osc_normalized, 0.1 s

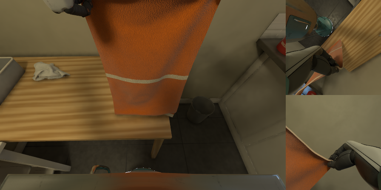R 444 -162 581, 52 15 -84, 83 15 54, 0, tips 16 38 125, 22 50 125, 3 46 125. L 439 132 562, 88 -11 -46, 48 15 87, 0, tips 14 -38 125, 22 -47 125, 3 -50 125. Base. Head 0 54. Camera 115 0 657, 58 0 -81, 0 -100 0

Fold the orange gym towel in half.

[-0.002, -0.003, 0.000, 0.001, 0.007, 0.000, 1.00, 0.000, 0.000, 0.000, 0.000, 0.000, 0.000, 0.000, 0.000, 0.000, 0.002, -0.004, -0.003, 0.000, 0.000, 0.000, 1.00, 0.000, 0.000, 0.000, 0.000, 0.000, 0.000, 0.000, 0.000, 0.000, 0.000, 0.000, 0.000, 0.000, 0.000]
